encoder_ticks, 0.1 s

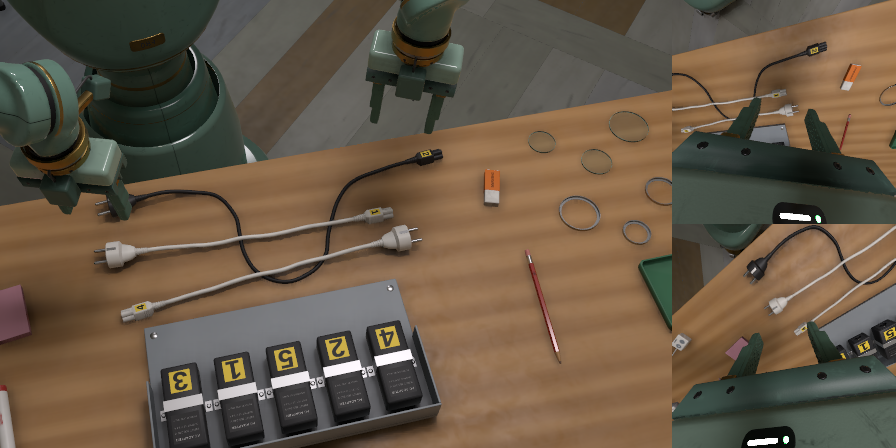R joints 119 33 -103 88 -103 102 -127, 553 -158 966, -5 8 -100, 53 85 4, 62. L joints 102 43 -76 86 133 -123 50, 579 251 973, 3 -7 -100, 58 82 -4, 62. Torso joints 233. Camera 1150 -121 1768, -48 24 -84, 41 91 2
3402,2424,878,3052,872,3212,600,62,3209,2538,1181,3023,3565,647,2622,62,233

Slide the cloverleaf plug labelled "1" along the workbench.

3362,2421,883,3002,871,3187,662,54,3153,2524,1223,3005,3512,672,2490,55,233
